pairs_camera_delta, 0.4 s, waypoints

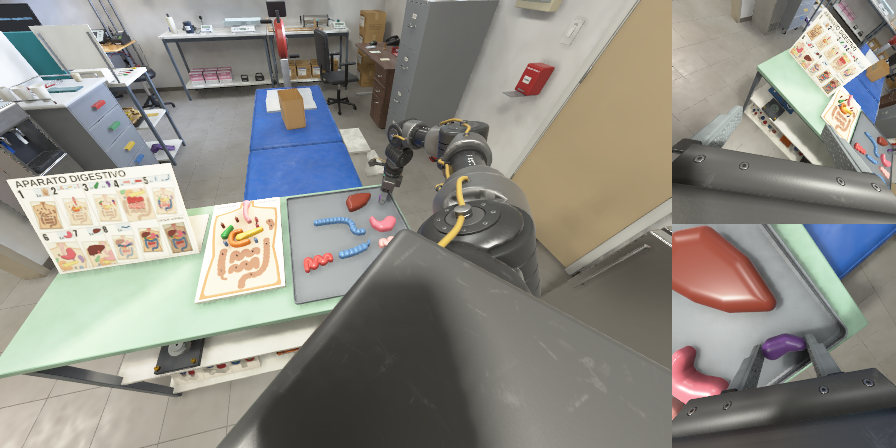R 198 -115 938, -10 63 77, 30 -72 63, 58. L -526 333 73, -36 -10 93, 71 -67 20, 110. Base. Head -50 49. Camera 1489, 0 -66 -75

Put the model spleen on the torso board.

R: position x=-15 y=-25 z=-36 rotation rx=-0.2 ry=+3.1 rz=+3.5 grip=-9 | L: position x=+0 y=+0 z=+0 | base forward=+0 left=+0 turn_left=+0.0
